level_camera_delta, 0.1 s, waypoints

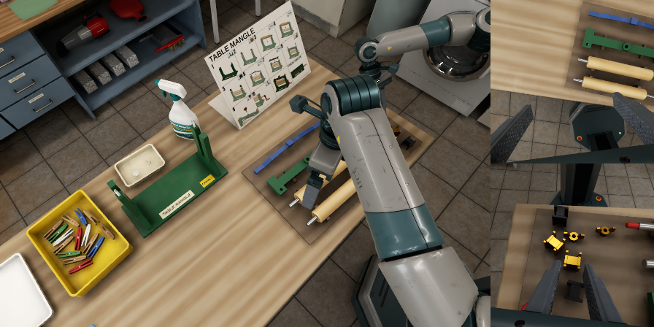R 446 927 690, 32 83 -46, -82 0 -58, 36. L 144 632 313, 0 100 0, 49 0 87, 128. Base. Camera 994, -3 87 49, 100 4 0

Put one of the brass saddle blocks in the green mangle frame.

R506520490501502500500 L499500500500500500500
